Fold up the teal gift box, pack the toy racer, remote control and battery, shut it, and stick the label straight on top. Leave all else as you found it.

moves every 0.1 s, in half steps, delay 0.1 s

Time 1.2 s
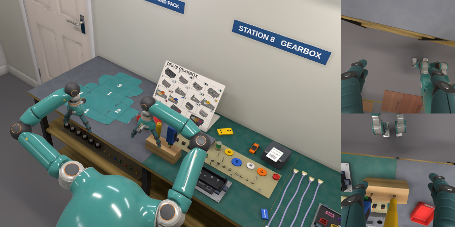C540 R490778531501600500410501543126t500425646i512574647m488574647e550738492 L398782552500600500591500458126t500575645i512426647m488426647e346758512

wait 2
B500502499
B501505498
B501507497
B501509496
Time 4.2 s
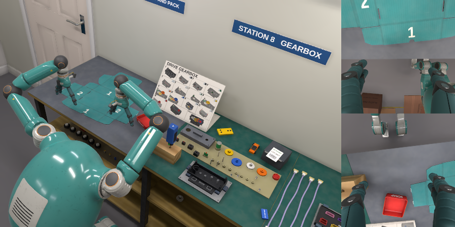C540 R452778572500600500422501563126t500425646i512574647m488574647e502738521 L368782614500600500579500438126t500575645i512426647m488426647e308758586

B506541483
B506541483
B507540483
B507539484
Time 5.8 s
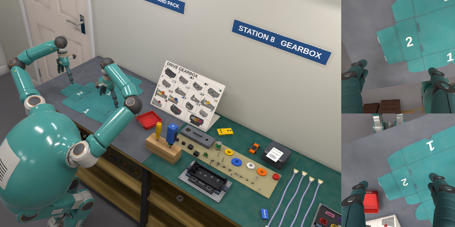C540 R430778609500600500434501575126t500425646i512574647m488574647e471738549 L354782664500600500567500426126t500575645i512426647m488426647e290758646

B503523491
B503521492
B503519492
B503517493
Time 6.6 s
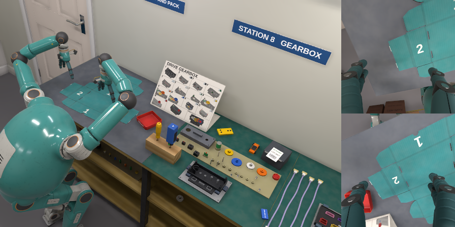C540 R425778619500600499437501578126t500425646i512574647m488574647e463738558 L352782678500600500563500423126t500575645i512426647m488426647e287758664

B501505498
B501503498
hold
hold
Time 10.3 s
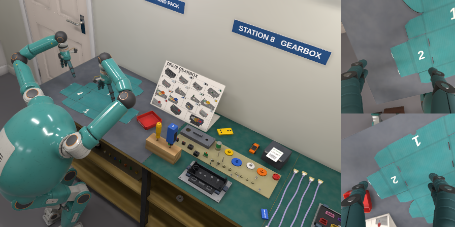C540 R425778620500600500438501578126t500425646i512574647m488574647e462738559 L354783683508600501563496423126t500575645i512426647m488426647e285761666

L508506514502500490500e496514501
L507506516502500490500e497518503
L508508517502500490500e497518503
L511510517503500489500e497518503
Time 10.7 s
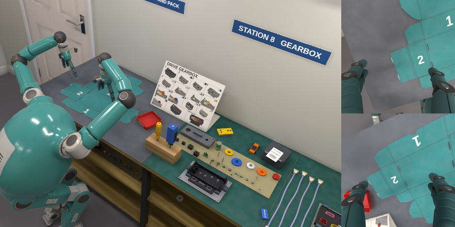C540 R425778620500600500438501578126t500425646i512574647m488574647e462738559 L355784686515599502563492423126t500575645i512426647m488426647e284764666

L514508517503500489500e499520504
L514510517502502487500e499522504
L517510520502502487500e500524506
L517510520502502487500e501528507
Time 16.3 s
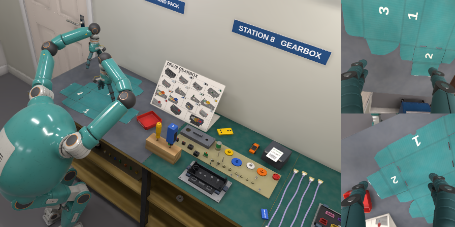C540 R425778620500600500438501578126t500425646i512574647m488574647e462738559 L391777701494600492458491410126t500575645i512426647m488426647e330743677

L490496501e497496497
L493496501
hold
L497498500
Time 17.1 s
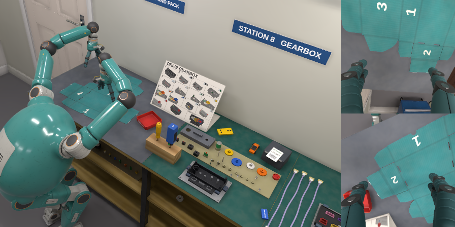C540 R425779620499600501434499575126t500425646i512573647m488573647e463739559 L389777703493599491458489410126t500575646i512427647m488427647e330743676

R496526496514456517500t500512500i500488500m500488500 L538564536t500488500i500512500m500512500e538524513
R494524497515456516500t500511499i500489499m500489499 L536562535t500489500i500511500m500511500e537518509
R493522496517456514500t500508499i500490499m500490499 L535560533t500492500i500511500m500511500e537516506
R493520496518456513500t500506500i500496500m500496500 L535560533t500494500i500511500m500511500e539518506
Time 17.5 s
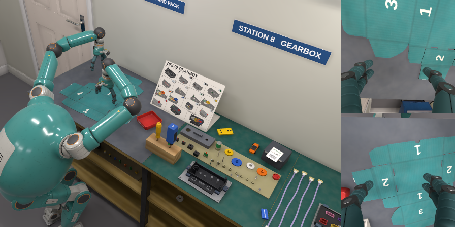C540 R423784619486599509415483549102t500439645i512559647m488559647e471747555 L397790710491599491458488410102t500561646i512441647m488441647e339747678

R493520496518456513500t500505500i500496500m500496500 L536562535t500495500i500511500m500511500e541520505
R494520497520458512500t500502502i500494501m500494501 L535560536t500494500i500511500m500511500e548518504
R496520496522458512500t500498500i500497500m500497500 L535560536t500493499i500511495m500511495e552520502
R496520496522460512500t500502500i500499500m500499500 L533556532t500492500i500511491m500511491
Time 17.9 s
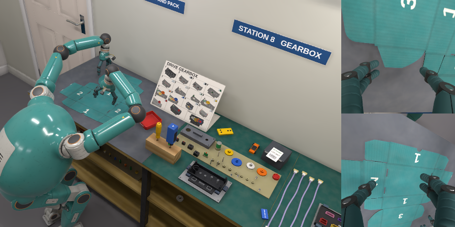C540 R421788619474595516406471520094t500443646i512554647m488554647e475754552 L404802717491599491458488410084t500555646i512453647m488453647e347750679

R496518496524460510500t500510500i500492500m500492500 L521536519t500492500i500513485m500513485
R494520497527460508500t500502500i500501500m500501500 L507512507500502500500t500491496i500510488m500510488
R493520496528460506500 Lt500491492i500504493m500504493
R494520494528462506500t500497499 Lt500491489i500502497m500502497
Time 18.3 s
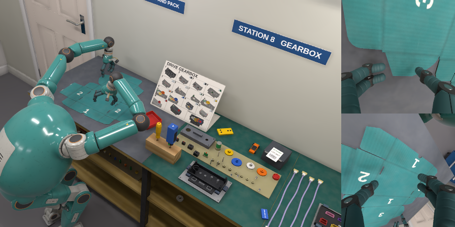C540 R420793618461589525408465481089t500446646i512552647m488552647e482767546 L407808720491599491458488410056t500542642i512469631m488469631e354754679

R496520496528464506500e517542475 Lt500489488i500499500m500499500
R496520496531462506500 Lt500490497i500504499m500504499
R496522496532464505500 L500500500t500503502i500501500m500501500
R496522496534466503500 Lt500502499
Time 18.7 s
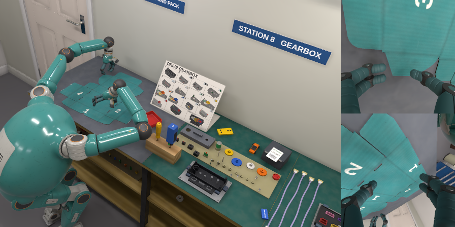C540 R418797617450580531419469450092t500445645i512554647m488554647e485777541 L407808720491599491458488410044t500532635i512471630m488471630e354754679

R494524497534466503500 Lt500499495
R494526497534466503500 Lt500493497i500504499m500504499
R496528496535468502500 Lt500500499i500499500m500499500
R494526494535472502500 Lt500500498
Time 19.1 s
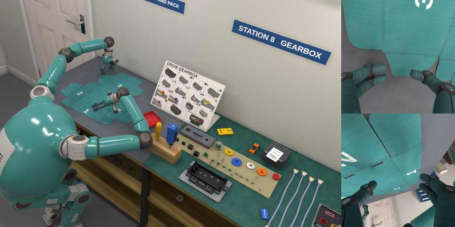C540 R417801617440572536434481427092t500445645i512554647m488554647e487786537 L407808720491599491458488410041t500530631i512472630m488472630e354754679

R496516496523482500500 Lt500501498
hold
hold
hold
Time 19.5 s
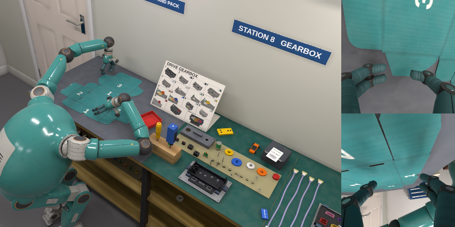C540 R416804616436566539442492419092t500445645i512554647m488554647e487794533 L407808720491599491458488410044t500531629i512470630m488470630e354754679

hold
R490518501 L494522503
R483536503e497514500 L490540507
R486534503e497514500 L491538505
R494522500e499510499 L499524501
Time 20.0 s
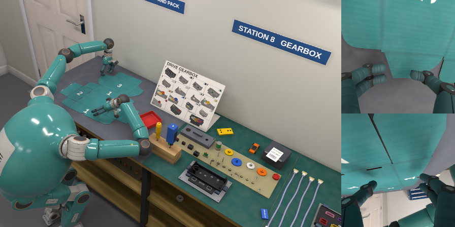C540 R414808616436567539442491419092t500445645i512554647m488554647e486796534 L406813721491599491458488410044t500531629i512470630m488470630e352756680

R499518499e500510494
R500518500
R501518501
Rt500499500
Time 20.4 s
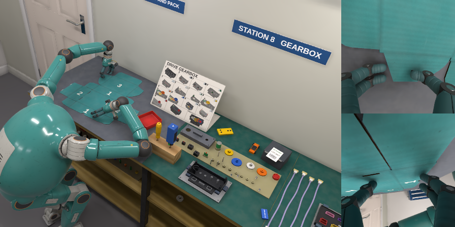C540 R414810616436566540442492419092t500445645i512555647m488554647e486797533 L406815721491599491458488410044t500531629i512470630m488470630e352756680

L501502501
Ri500499500
R501518499497500500500
Rt500498501
hold
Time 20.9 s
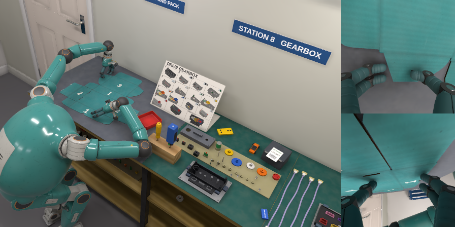C540 R414810616436566540442493419092t500445645i512555646m488554647e486797533 L406815721491599491458488410044t500531629i512470630m488470630e352757680

Ri500499501 L504502501
hold
Ri500498501
Rt500498500
hold
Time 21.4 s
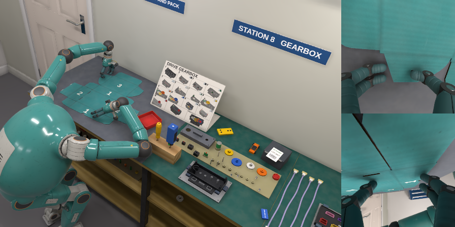C540 R414810616436565540442493419092t500445646i512555647m488554647e486797532 L406815721491599491458488410044t500531629i512470630m488470630e352757680

hold
R500522500
R500526500 L501504501
R501526501496500499500
R501526501t500498500 L501504501500500500500
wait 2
R500528500 L500502500
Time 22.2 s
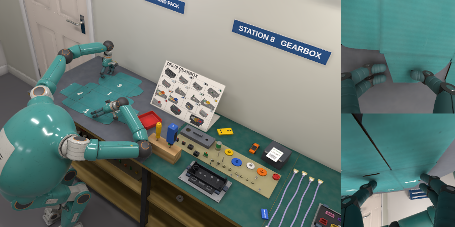C540 R414810616436565541441493419092t500445646i512555646m488554647e486797532 L406815721492599491458489410044t500531629i512470630m488470630e352757680

R500530500 L501500496
Ri500498501 L499500490i500499501
Rt500497499 L499500484i500500501
hold
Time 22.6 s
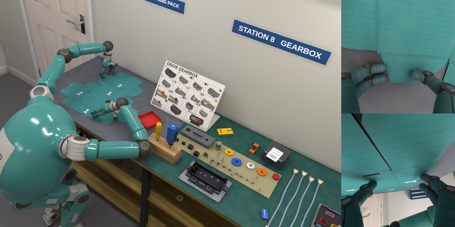C540 R414810616436565541441493419092t500445646i512555646m488554647e486798532 L406815719492599492458489410045t500531629i512468631m488470630e351756680

hold
R501530501 L503504497i500506498
Li500507498
Li500508498
Rt500497501 L504504499497502500500i500509498
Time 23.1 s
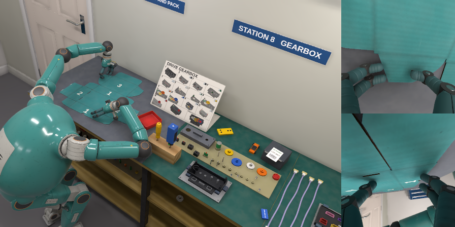C540 R414810616436565540442492419092t500445645i512555646m488554647e486798533 L405815718492599492458489410047t500531629i512464632m488470630e349756681

Ri500497502 L503498500489502491500i500510497
L503492503478502480500i500511497
L500490503475500463500i500511497
L499492499476496446500i500511497
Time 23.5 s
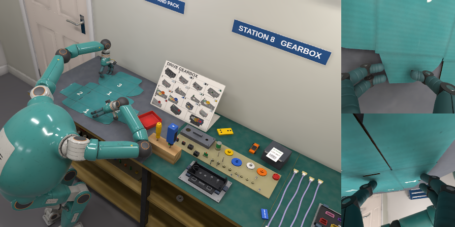C540 R414810616436565540442493419092t500445646i512555647m488554647e486798532 L405814719502598482457485411046t500531629i512466631m488470630e348757681

L499494496473486437500i500511497
Rt500496500 L503496494467474440500
Ri500496501 L509494492470456457500i500512497
L514490489471440478500
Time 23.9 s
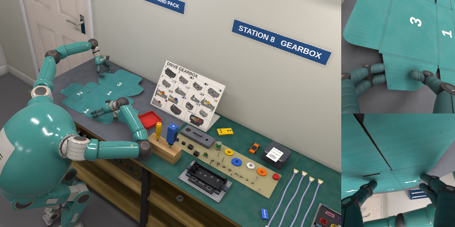C540 R414810616436565540442493419092t500445646i512555647m488554647e486798532 L407812718548582468469482407045t500531629i512469631m488470630e327763683

L519484493470428495500i500510497e445486486
L523482500467420506500
Rt500495500 L521482507463420516500
L517484512461422523500
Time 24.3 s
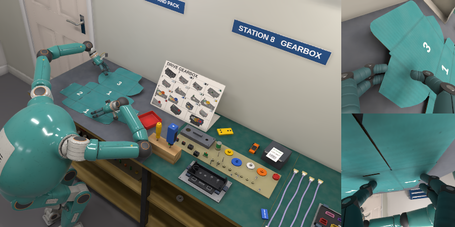C540 R414810616436565540442493419092t500445646i512554647m488554647e486798533 L410808718561577480515464408042t500532629i512474629m488470630e319761681

L511478514463428528500i500502499
Ri500496501 L507470513464438526500i500499500
L500460506471458516500i500494502
Rt500496499 L490456493482478498500i500493502
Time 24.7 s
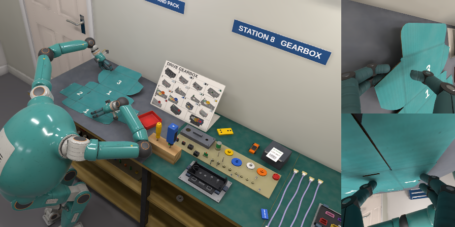C540 R414810616436565540442493419092t500445646i512554647m488554647e486798532 L412801720553583487564450441042t500531629i512476629m488469631e323757681

L478478471498500472500i500494502
L471504450514514448500
L473518446515520438500m500502499
L478520449508520437500
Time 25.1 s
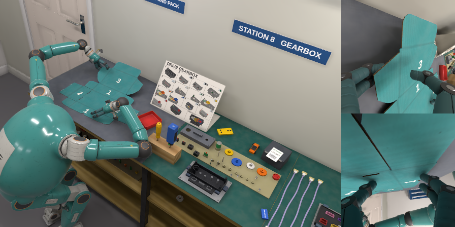C540 R413810616436565540442492419092t500444645i512554647m488554647e486798533 L407799712572568486547438437045t500531629i512469631m488469631e308760678

L483520447504522441500
L483518436507524449500
L487512426509528461500i500503499e468520484
Rt500496500 L490506426510528473500m500500501
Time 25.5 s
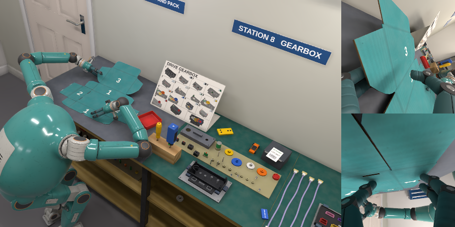C540 R414810616436565540442492419092t500445645i512554646m488554647e486798533 L403802699590535475508429430046t500532629i512467631m488470630e293764671

L491500433510526482500i500505498
L486494442507524485500i500506498
L481484452502524482500
L478476460493522479500i500507498m500500499
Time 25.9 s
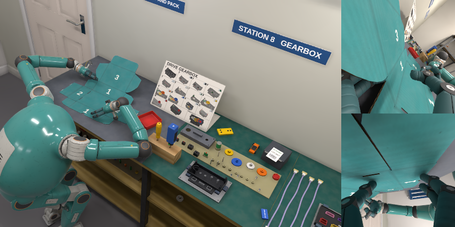C540 R414810616436565540442492419092t500445645i512554646m488554647e486798533 L399800684588522458481435427046t500532629i512467631m488469631e288767668

L475474466489520480500m500501499
Rt500496501 L472476463493524493500i500506499
L471484458503526503500
L474494458515526505500m500505498
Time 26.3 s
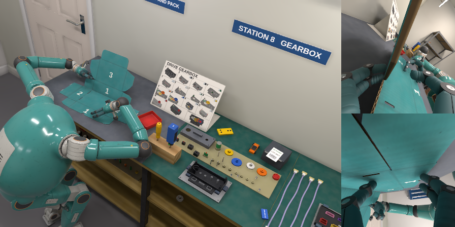C540 R414810616436565540442493419092t500445646i512555647m488554647e486798533 L394794675581514443464435433045t500532629i512473630m488466631e287768667

Rt500496500i500496501 L477506461524526502500i500498501m500506498
L478514463530524499500i500496501m500507498
L477518464530520496500m500507498
L475524463531518495500e480512485
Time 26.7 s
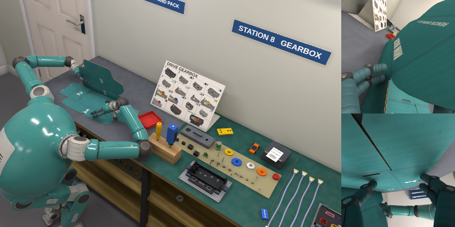C540 R414810616436565541442493419092t500445646i512555647m488554647e486798532 L389796668572523435453447429045t500532629i512471630m488467631e286768666

L475530463534516495500m500507498e476514481
Rt500495499 L477536464534514495500e474512478
L479536470528510498500m500509498
L485528479516506502500
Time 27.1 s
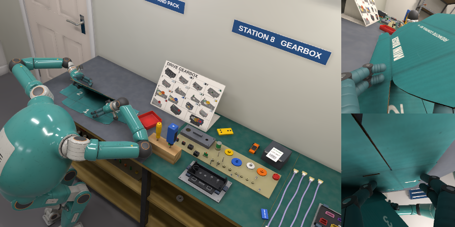C540 R414810616436565540442493419092t500445646i512555646m488554647e486798532 L384801660568536436442472424047t500532629i512470630m488464631e280771662

Ri500495501 L493518493497502506500m500512498
L505500514476496512500m500514497
L516486534462490515500m500516497
L520480544459486515500m500515497
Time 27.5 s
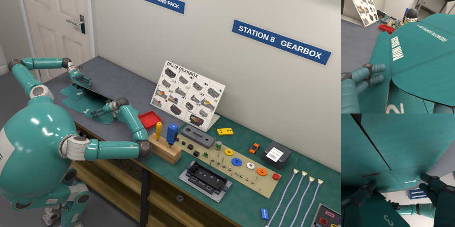C540 R414810616435565540442492419092t500445645i512554646m488554647e486798532 L385800661568533434443466425046t500532629i512470630m488467631e281770662

L523480547460482513500
L525486546464480512500
L525494551469476508500m500504499
L526506558476470501500m500501500
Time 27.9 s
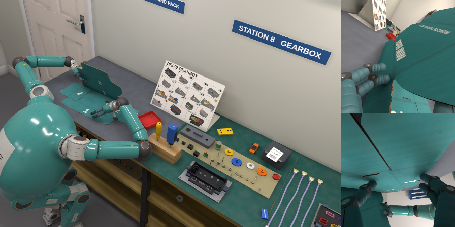C540 R413810616436565540442493419093t500444645i512554646m488554647e486798532 L390795672576519437458441431040t500532629i512470630m488478628e287768667

L505508562490470504500m500498501
L455496563512478519500m500495501e461512468
L410482562529484533500m500494501
L391478566536486540500m500494501
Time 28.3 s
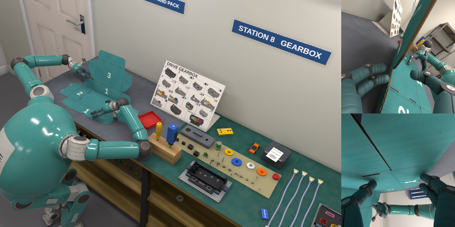C540 R413810616436565540442493419093t500444645i512554646m488554647e486798532 L382794685582532453477442422042t500531629i512470630m488474630e280769662

Rt500496500i500496502 L408482555530490535500
L450490532517494520500m500497501
hold
hold
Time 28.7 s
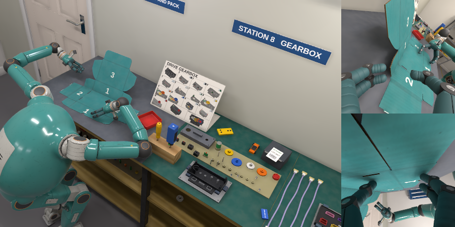C540 R414810616435565540442492419092t500445645i512554647m488554647e486798533 L370792693578550463490452413044t500531629i512470630m488470631e277767657

hold
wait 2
L503504503
Ri500495501
hold
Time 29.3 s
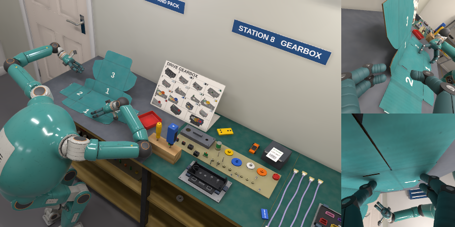C540 R414810616435565540442492419092t500445645i512554647m488554647e486798533 L370792693578550463490451413044t500532629i512470630m488470631e277767657

hold
R501528501 L501500501
R500518500e491518503 L501490501501500499500e500472497
R500502500e484516504 L500474500e502444493
R501482501e482504504 L500462500e503430494
R500458503501502499500i500499500e481486507 L500450500e504428496
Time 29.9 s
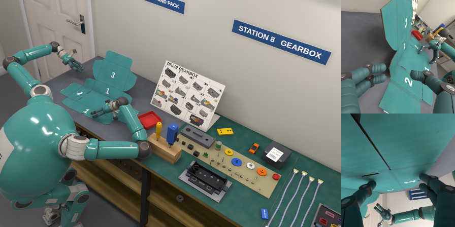C540 R414809616436566539442492419094t500442645i512551647m488554647e484799534 L370788693578550463490452413044t500532629i512470630m488470631e277758656

R500448500501500499500t500502500i500503499e484476507 L500448500e504432499
R500452500t500503500i500504499e487472504 L500452500e504440499
R500458500t500503500e489472503 L501458501e503446500
R500460500t500502500e490472501 L500460500e503448500
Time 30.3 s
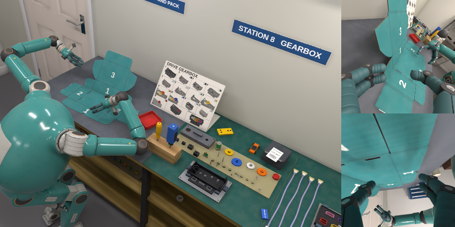C540 R414800616437567540442493419094t500442645i512552647m488554647e481795534 L370778693578550463490452413044t500532629i512470630m488470631e277747656

R500462500e490472501 L500462500e503450500
R500460500e490470501 L500460500e503450500
R500458500e490468501 L500458500e503448500
R500460500e489470500 L500460500e503448500
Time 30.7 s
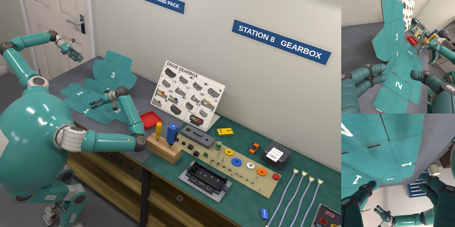C540 R414791616437566540442493419093t500444645i512554647m488554647e479788535 L370769693578550463489452413044t500532629i512470630m488470631e278736656

R500462500e487472501 L501464501e503446500
R500470500e486476497 L501470501e504446501
R500484500499500501500e486488497 L501484501e507456502
Re492502500 L500496500499500501500e507476502
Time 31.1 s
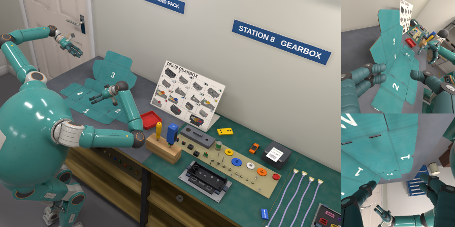C540 R414782616437567540442493419093t500444645i512554647m488554647e476782535 L370761693578550463489452413044t500532629i512470630m488470631e279723656

L500504500
R500500500
hold
hold
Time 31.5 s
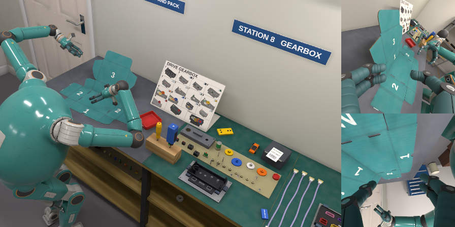C540 R414782616436566539442492419093t500444645i512554647m488554647e475783535 L370761693578550463490451413044t500532629i512470630m488470631e280722656

B499500502
B496502512
B490504527
R497498500 B484506543
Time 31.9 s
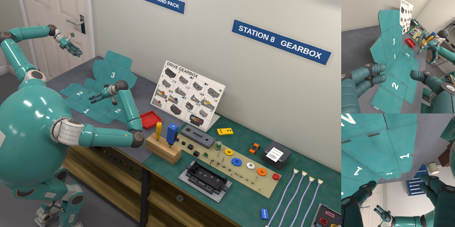C540 R411783618435566538444492418093t500444645i512554647m488554647e474783539 L366761693579551465492451413044t500532629i512470630m488470631e273722652

B479508555
B475510565
B473510571
B472510572
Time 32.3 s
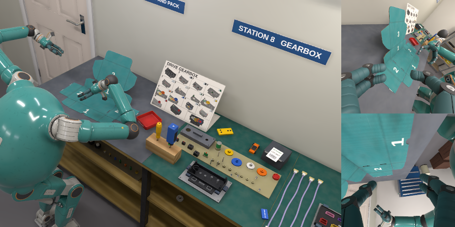C540 R391782623431566528456492411093t500444645i512554647m488554647e466782553 L336761691583551476505451413044t500532629i512470630m488470631e252722639

B474509569
B477508561
B481507550
B486505538
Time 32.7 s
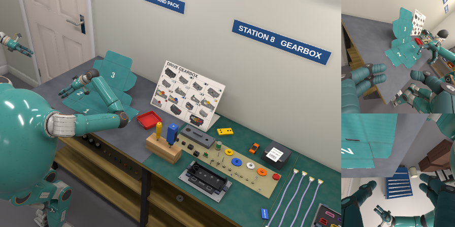C540 R362782625427566514475492403093t500444645i512554647m488554647e450782572 L294761680586550494522452415044t500532629i512470630m488470631e223722613

B492503523
hold
hold
hold
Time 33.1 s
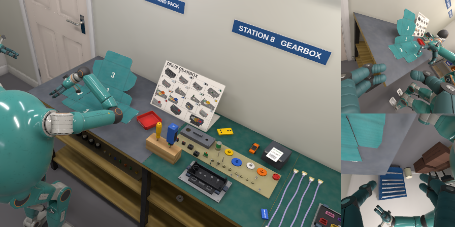C540 R352782624426566508483492402093t500444645i512554647m488554647e443782578 L279761674586550500529452417044t500532629i512470630m488470631e214722601

hold
hold
hold
hold
